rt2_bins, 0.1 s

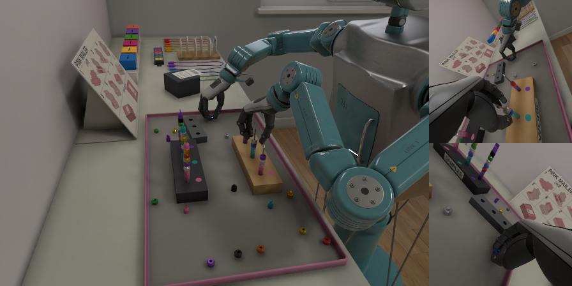R 500 -301 21, 0 1 -100, 98 17 0, 8, tips 16 36 124, 24 59 125, 7 60 125. L 434 0 109, 0 0 -100, -64 77 0, 26, tips 15 -26 124, 24 -67 126, 6 -68 125. Base. Camera 686 693 547, -17 -83 -54, -98 18 3

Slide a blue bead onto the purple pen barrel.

0 128 128 128 128 128 128 255 128 128 128 128 128 128 128 128 128 128 128 140 128 128 128 185 128 128 128 128 128 128 128 128 128 128 128 128
